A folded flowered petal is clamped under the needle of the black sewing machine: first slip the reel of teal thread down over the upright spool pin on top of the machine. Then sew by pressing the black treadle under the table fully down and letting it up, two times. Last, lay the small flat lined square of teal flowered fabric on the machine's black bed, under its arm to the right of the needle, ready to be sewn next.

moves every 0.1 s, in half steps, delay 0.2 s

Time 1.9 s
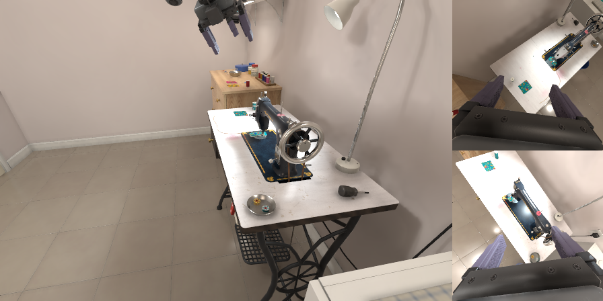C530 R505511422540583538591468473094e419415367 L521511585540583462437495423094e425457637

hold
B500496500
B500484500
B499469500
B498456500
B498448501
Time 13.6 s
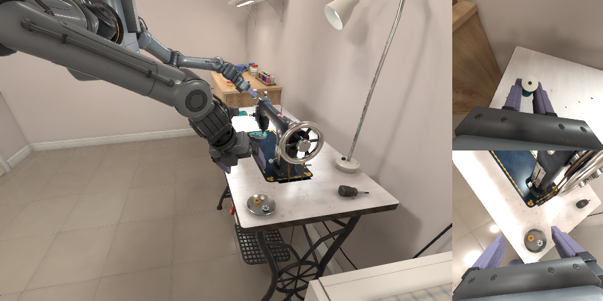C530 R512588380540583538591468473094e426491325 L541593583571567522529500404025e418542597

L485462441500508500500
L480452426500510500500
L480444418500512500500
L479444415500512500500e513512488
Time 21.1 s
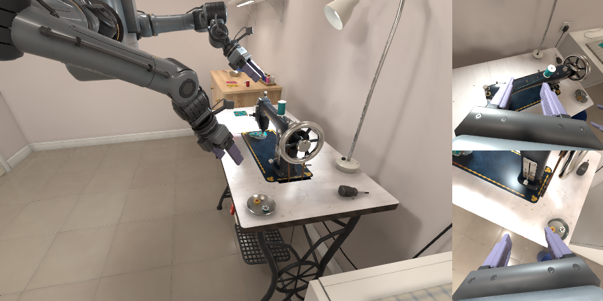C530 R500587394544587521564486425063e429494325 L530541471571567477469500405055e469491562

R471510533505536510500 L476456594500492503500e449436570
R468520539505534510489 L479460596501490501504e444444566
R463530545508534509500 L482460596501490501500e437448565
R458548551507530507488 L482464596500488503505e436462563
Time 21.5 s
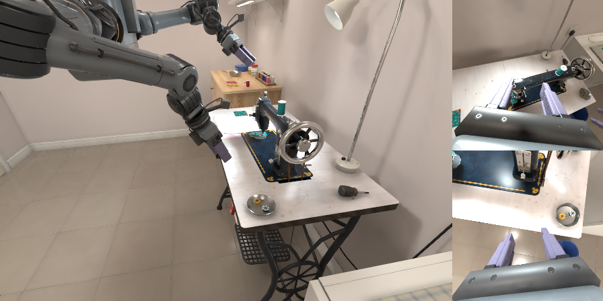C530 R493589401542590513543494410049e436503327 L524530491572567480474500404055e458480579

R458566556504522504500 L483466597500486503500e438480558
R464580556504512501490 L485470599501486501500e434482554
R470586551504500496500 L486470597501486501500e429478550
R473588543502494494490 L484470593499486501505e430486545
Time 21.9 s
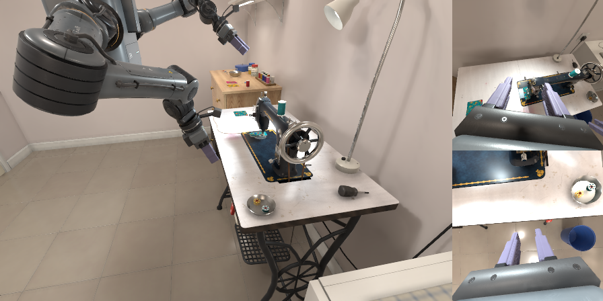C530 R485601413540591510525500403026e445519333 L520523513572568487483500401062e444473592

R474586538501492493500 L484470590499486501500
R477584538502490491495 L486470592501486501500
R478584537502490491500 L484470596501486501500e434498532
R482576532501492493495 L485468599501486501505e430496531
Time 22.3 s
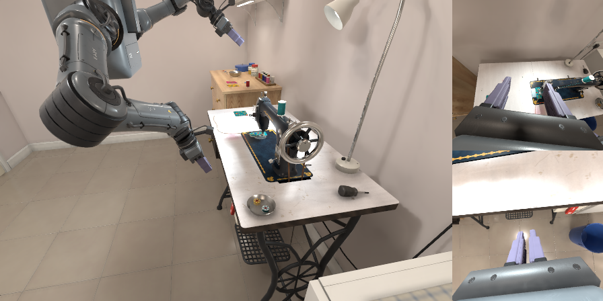C530 R478621423543589513528500404006e442533337 L517516534573568495493499400067e429473602

R487556526501492493500 L485468599501486501500e436504526
R494534516 L486468597500486503500
R499516504 L486470592499486501500
L488474580500488500503e457506512
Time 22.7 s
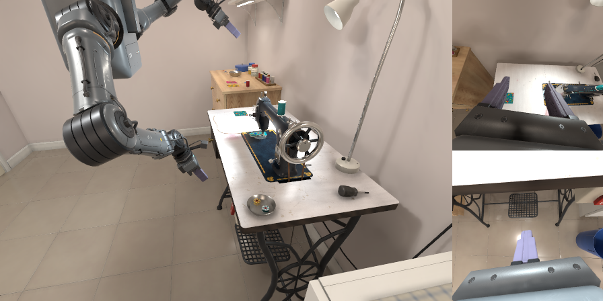C530 R474636430546587517534500406000e442544343 L513509556572569503504500400072e414473608

L491482559501490501500
L494488537
L498494517
hold
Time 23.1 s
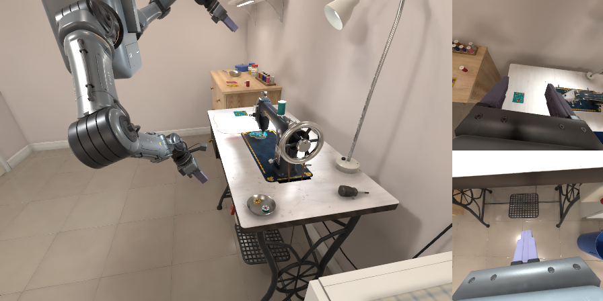C530 R474637430547587517534500406000e441544343 L511504572571570509512500401075e407475610

hold
hold
R500504500 L500504500
R500512500e504510501 L500512500e500512500
R500518500e504518498 L500520500e500520500
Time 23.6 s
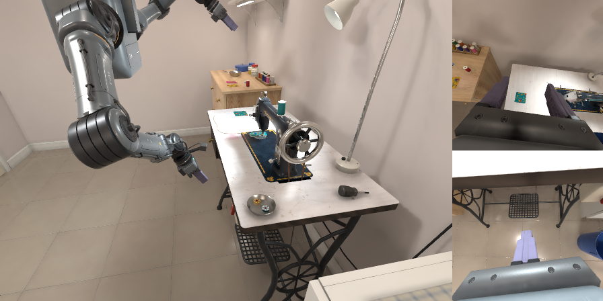C530 R474637430547587517534500406000e441544344 L511503573571570509512500401075e407475610

R500524500e501526499 L499524499e500526500
R500530500e500530500 L500528500e500530500
R500536500e500536500 L500538500e500536500
R500542500e500540500 L500544500e499542501
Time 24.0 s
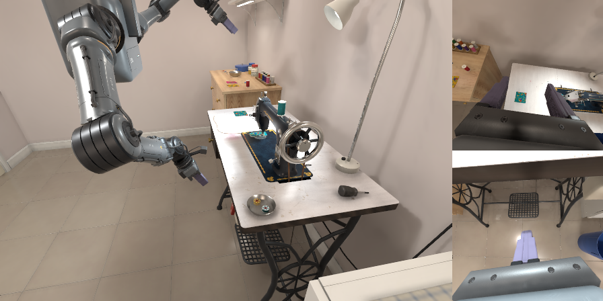C530 R474642430547587517534500406000e442550344 L510508573571570509512500401075e407481610

R500548500e500544503 L500548500e499544501
R500546500e500542503 L500544500e499542501
R500542500e499540501 L500542500e499540501
R500538500e500538500 L500540500e500538500
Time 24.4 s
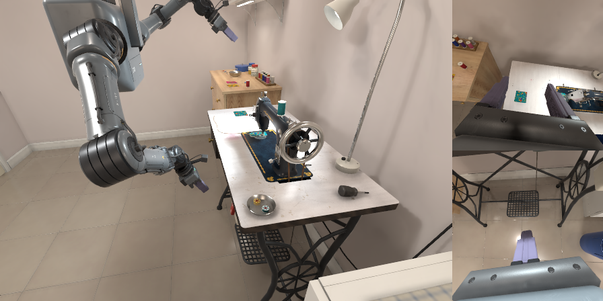C530 R474652430547587517534500406000e442559344 L510518573571570509512500401075e407490610

R500538500e500538500 L500540500e500540500
R500536500e500538497 L500534500e500538500
R500540500e500540500 L500540500e500540500
R500540500e500540500 L500540500e500540500
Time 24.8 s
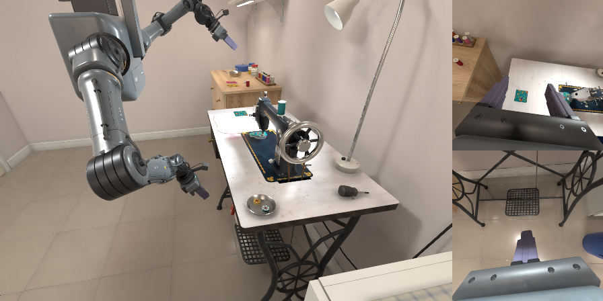C530 R474661430547587517534500406000e442568344 L510527573571570509512500401075e407499610

R500540500e500540500 L500540500e500540500
R500538500e500540500 L500538500e500540500
R500538500e501538499 L500538500e500540500
R501540499e500540500 L500540500e500540500
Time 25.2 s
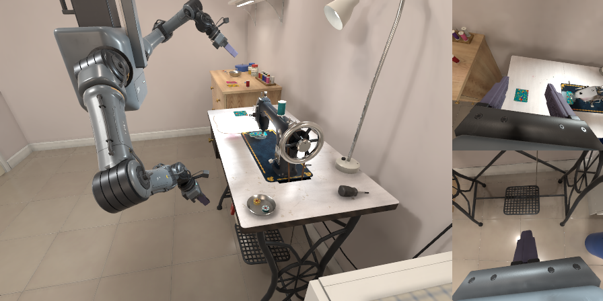C530 R474670430547587517534500406000e442577344 L510536573571570509512500401075e407508610

R501540499e499540499 L500540500e500540500
R500538500e500540500 L500538500e500540500
R499542501e500540500 L500542500e500540500
R500542500e500540500 L500542500e500540500
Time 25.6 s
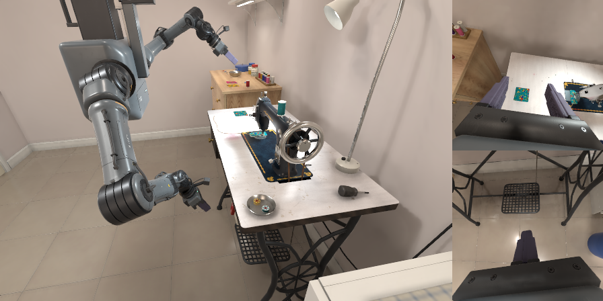C530 R474678430547587517534500406000e442586344 L510545573571570509512500401075e407517610

R500540500e500540500 L500540500e500540500
R500538500e500538500 L500536500e500538500
R500536500e500538500 L500536500e500538500
R500536500e500538500 L500538500e500538500
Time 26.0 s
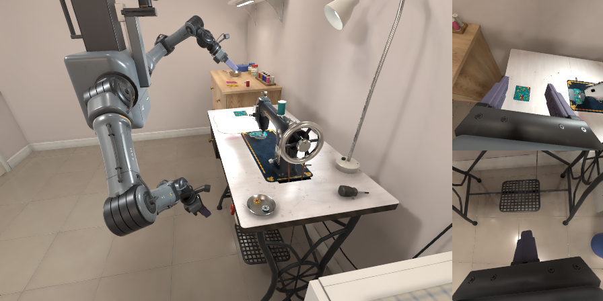C530 R474687430547587517534500406000e442594344 L510554573571570509512500401075e407526610

R500538500e500538500 L500538500e500538500
R500538500e500538500 L500536500e500538500
R500540500e500540500 L500540500e500540500
R500540500e500540500 L500542500e500540500
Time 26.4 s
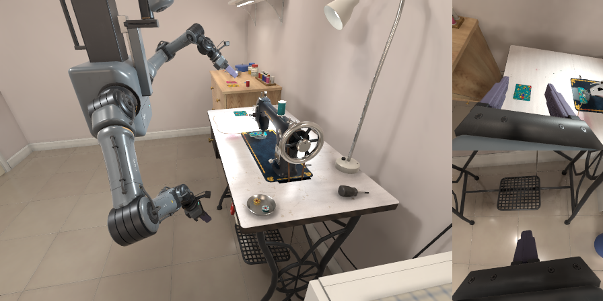C530 R474696430547587517534500406000e442603344 L510562573571570509512500401075e407534610

R500538500e500538500 L500540500e500538500
R500538500e500538500 L500538500e500538500
R500540500e500540500 L500538500e500540500
R500540500e500540500 L500538500e500540500
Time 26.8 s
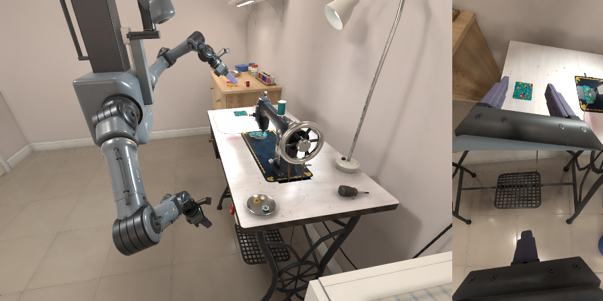C530 R474705430547587517534500406000e442612344 L510571573571570509512500401075e407543610

R500538500e500538500 L500540500e500540500
R500536500e500538500 L500538500e500538500
R500538500e500540500 L500540500e500538500
R500540500e500540500 L500540500e500540500
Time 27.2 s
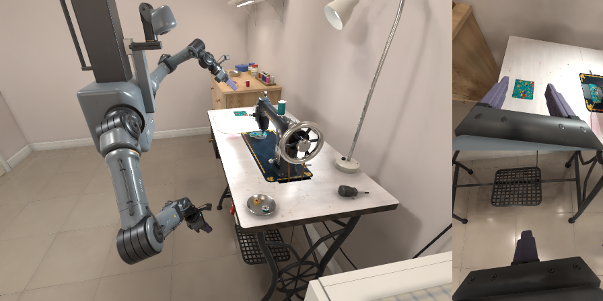C530 R474713430547587517534500406000e442620344 L510580573571570509512500401075e407552610

R500542500e500540500 L500540500e500540500
R500540500e500540500 L500538500e500540500
R500536500e500538497 L500536500e500538500
R500530500e501534496 L500530500e501536499
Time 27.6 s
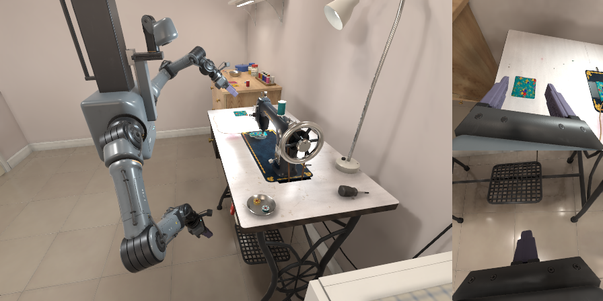C530 R474722430547587517534500406000e442629344 L510589573571570509512500401075e407561610

R500522500e501528496 L500522500e501528499
R500516500e500518497 L500516500e500518500
R501510501e500510500 L500510500e500510500
hold
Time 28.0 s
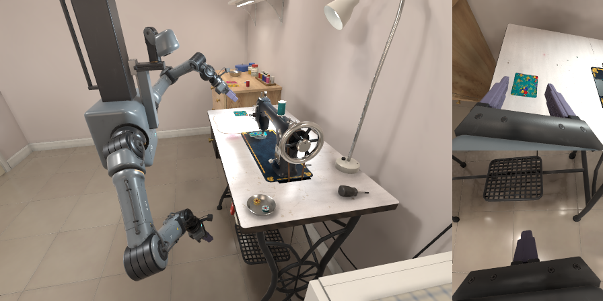C530 R474728430547587517534500406000e442636343 L510595573571570509512500401075e407567610

hold
R500500500
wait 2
R519510503501500496500
R539522508502502494500
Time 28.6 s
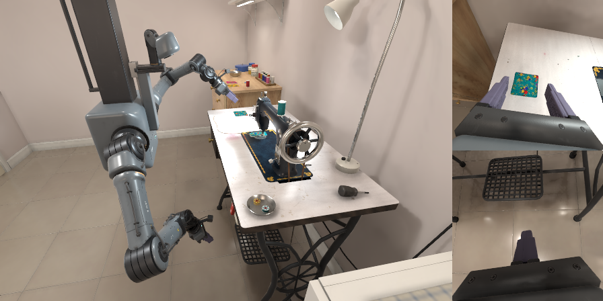C530 R474729430547587517534500406000e442636343 L510595573571570509512500401075e407567610

R560534513504504493500
R576542517504504490500
R585546519503504487500
R589548517505504486500
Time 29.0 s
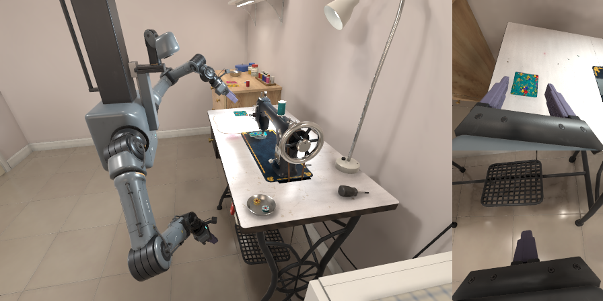C530 R484735432551584517532500405000e445641349 L510596573571570509512500401075e407567610

R587548516503504487500
R585548516505504488500
R580552515504504490500
R572556513502504491500
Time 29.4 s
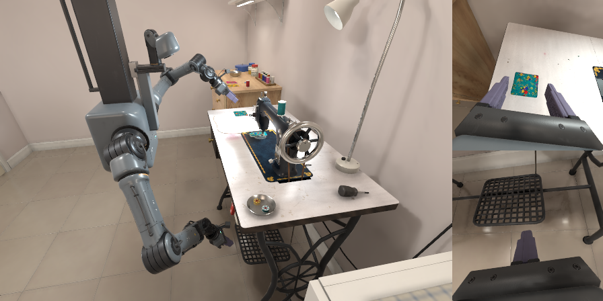C530 R504745436560578518529500404000e449649360 L510596573571570509512500401075e407567610

R559558512
R545558510
R530548505
R520534502
